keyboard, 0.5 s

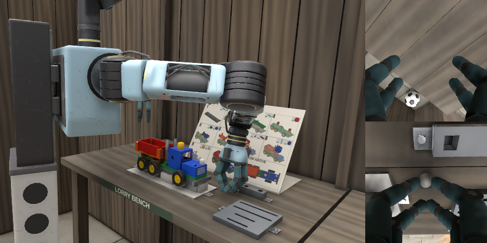R 157 357 864, -14 98 -16, 74 -1 -68, 11, tips 18 -14 131, 19 13 131, -19 6 130, -19 -6 130. L -164 229 1319, 0 100 0, 9 0 -100, 70, tips 18 43 131, 19 -43 131, -19 -43 131, -19 43 131. Base. Camera 389, 1 18 98, 100 -4 0

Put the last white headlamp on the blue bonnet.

R> a44 r77 w2 e1 x11 thumb 0 2 -1 index 0 -4 -3 middle 0 -3 -2 ring 0 3 -2
